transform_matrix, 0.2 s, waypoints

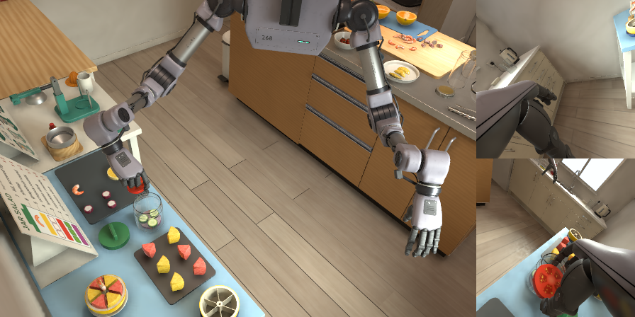R 527 -415 146, 0 0 -100, 51 86 0, 40, tips 14 8 124, 24 82 125, 5 44 65, -12 41 58, -27 38 53. L 592 425 175, 0 0 -100, -100 0 0, 96, tips 15 12 123, 26 -105 124, 5 -106 125, -16 -106 122, -40 -102 103. Base. Camera 1335 -2 1144, -70 -8 -71, -15 99 4
right matrix: -0.859 0.512 0.001 0.527 0.512 0.859 0.001 -0.415 -0.001 0.001 -1.000 0.146; gripper: 0.040; thumb: 0.014 0.008 0.124; index: 0.024 0.082 0.125; middle: 0.005 0.044 0.065; ring: -0.012 0.041 0.058; little: -0.027 0.038 0.053
left matrix: 0.000 -1.000 0.000 0.592 -1.000 0.000 0.002 0.425 -0.002 0.000 -1.000 0.175; gripper: 0.096; thumb: 0.015 0.012 0.123; index: 0.026 -0.105 0.124; middle: 0.005 -0.106 0.125; ring: -0.016 -0.106 0.122; little: -0.040 -0.102 0.103
base: 0.000 0.000 0.000

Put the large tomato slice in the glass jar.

right matrix: -0.862 0.507 0.002 0.559 0.507 0.862 -0.002 -0.386 -0.003 0.000 -1.000 0.145; gripper: 0.025; thumb: 0.015 0.015 0.124; index: 0.023 0.077 0.125; middle: 0.005 0.045 0.064; ring: -0.012 0.042 0.057; little: -0.027 0.039 0.052
left matrix: 0.000 -1.000 0.000 0.592 -1.000 0.000 0.000 0.425 0.000 0.000 -1.000 0.175
